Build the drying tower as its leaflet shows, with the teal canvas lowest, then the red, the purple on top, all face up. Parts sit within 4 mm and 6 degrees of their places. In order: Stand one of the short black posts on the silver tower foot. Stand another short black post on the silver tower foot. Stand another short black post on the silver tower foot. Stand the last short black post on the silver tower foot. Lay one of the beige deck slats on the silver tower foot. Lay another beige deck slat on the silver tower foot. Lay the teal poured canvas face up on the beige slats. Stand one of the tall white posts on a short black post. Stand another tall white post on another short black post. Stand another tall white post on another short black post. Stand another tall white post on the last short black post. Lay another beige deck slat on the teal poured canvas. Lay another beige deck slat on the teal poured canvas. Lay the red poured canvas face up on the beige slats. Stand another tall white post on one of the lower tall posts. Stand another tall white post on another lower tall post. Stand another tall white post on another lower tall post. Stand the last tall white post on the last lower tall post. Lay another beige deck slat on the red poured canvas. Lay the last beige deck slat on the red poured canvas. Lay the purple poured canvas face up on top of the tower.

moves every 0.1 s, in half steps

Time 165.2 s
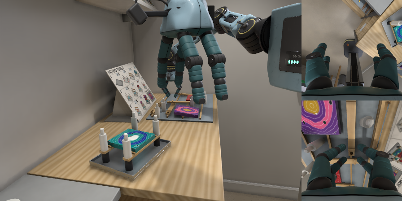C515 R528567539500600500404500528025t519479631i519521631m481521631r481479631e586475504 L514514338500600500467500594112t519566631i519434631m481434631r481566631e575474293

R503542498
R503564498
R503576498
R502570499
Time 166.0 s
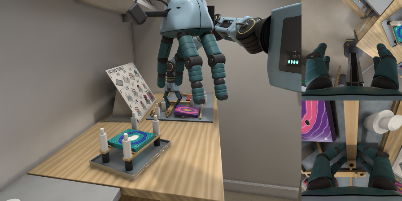C515 R528582539500600500404500528025t519479631i519521631m481521631r481479631e580482505 L514514338500600500467500594112t519566631i519434631m481434631r481566631e575474293

Rt500505500i500496500m500496500r500505500
hold
Rt500505500i500496500r500505500
Rt500502499i500497499r500504499
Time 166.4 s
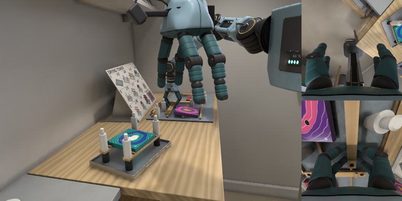C515 R528582539500600500404500528021t519482632i519519631m481519631r481482632e580482505 L514514338500600500467500594112t519566631i519434631m481434631r481566631e575474293

Rt500507497i500489496m500490497r500511496
Rt500511495i500482493m500482493r500518492
Rt500512495i500480492m500480492r500519492
hold
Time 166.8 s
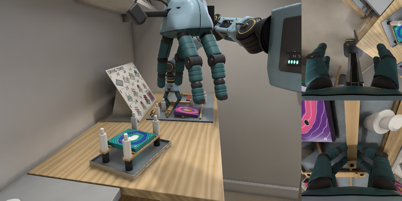C515 R528582539500600500404500528019t519484630i519518631m481518631r481483631e580482505 L514514338500600500467500594112t519566631i519434631m481434631r481566631e575475293

hold
R503474498
R501446492
R494412467
R487394433500502500500
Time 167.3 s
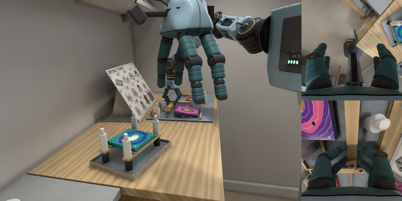C515 R528576538500600500404500528019t519484630i519518631m481518631r481483631e583478505 L514514338500600500467500594112t519566631i519434631m481434631r481566631e575474293

R477404391500506500500
R468424358500512500500
R464448335499514498500
R460462322499514498500
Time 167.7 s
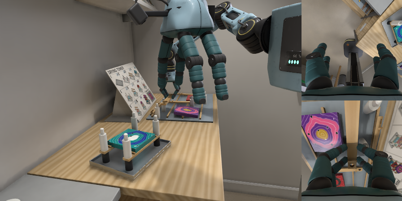C515 R523564520499600501405499532019t519484630i519518631m481518631r481483631e587469502 L514514338500600500467500594112t519566631i519434631m481434631r481566631e575475293

R459468318497512500500
R461468317497512500500
R461468317498512501500
R461468317498514501500
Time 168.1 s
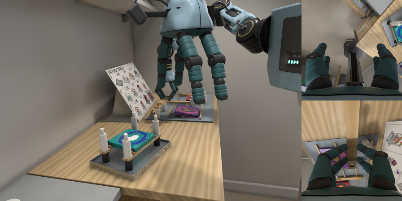C515 R517559493500600501408500538019t519484630i519518631m481518631r481483631e583467501 L514514338500600500467500594112t519566631i519434631m481434631r481566631e574474293

R461468317498514501500
R461466317497514500500
R460466315497514500500
R459466318498514501500
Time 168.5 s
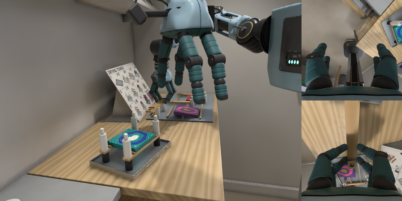C515 R510554466501600501410500544019t519484630i519518631m481518631r481483631e573475501 L514514338500600500467500594112t519566631i519434631m481434631r481566631e574474293

R461468327497516502500e383728470
R462472333497520502500e378742432
R462482336e376704394
R464496332e378636376
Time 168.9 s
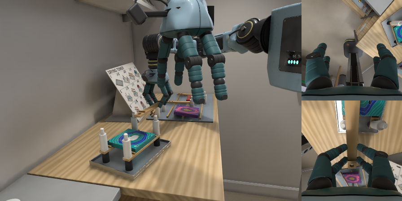C515 R504550441501600500415501552018t519484630i519518631m481518631r481483631e556508495 L514514338500600500467500594112t519566631i519434631m481434631r481566631e575474293

R467508347501504502500e396570388
R477514374e420526412
R485512417e451506444
hold
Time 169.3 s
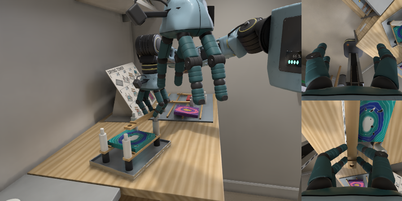C515 R499552420501600501416500554018t519484630i519518631m481518631r481483631e542516481 L514514337500600500467500594112t519566631i519434631m481434631r481566631e575474293

R499504481
hold
hold
hold
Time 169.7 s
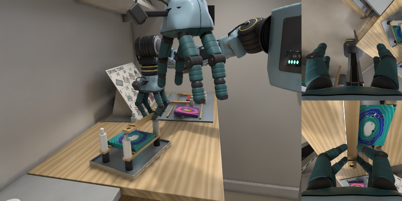C515 R499553418500600500416500554018t519484630i519518631m481518631r481483631e541516479 L514514338500600500467500594112t519566631i519434631m481434631r481566631e575474293

hold
R500500500t500510497i500480492m500480492
R496502505500498503500
R492504506
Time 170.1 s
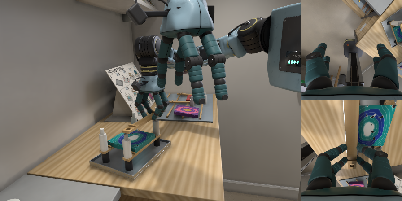C515 R498553418500600500415500553019t519483631i519518631m481518631r481483631e541516479 L514514338500600500467500594112t519566631i519434631m481434631r481566631e575474293

R490504507
R492506506501500502500
R492508506
R495510503501500502500
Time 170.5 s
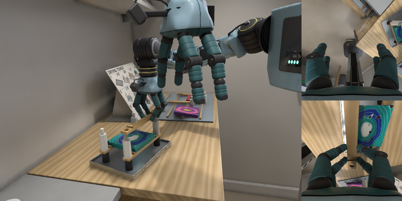C515 R497554419499600501415499553019t519483631i519518631m481518631r481483631e541516479 L514514338500600500467500594112t519566631i519434631m481434631r481566631e575474293

R497512502
R498512501
R500514500
R502514499
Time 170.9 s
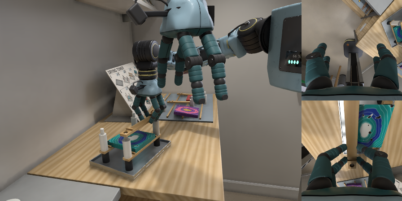C515 R496556420499600501415499553019t519483631i519518631m481518631r481483631e541517480 L514514338500600500467500594112t519566631i519434631m481434631r481566631e575474293

R502514499
R503514498
R503514498
R504514499
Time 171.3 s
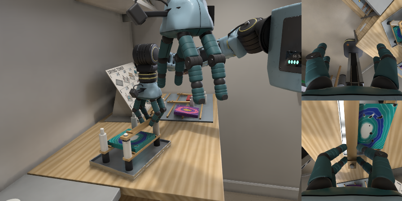C515 R496559419499600501415499553019t519483631i519518631m481518631r481483631e542517480 L514514338500600500467500594112t519566631i519434631m481434631r481566631e575474293

R503514500
R503510500
hold
hold
R502502499
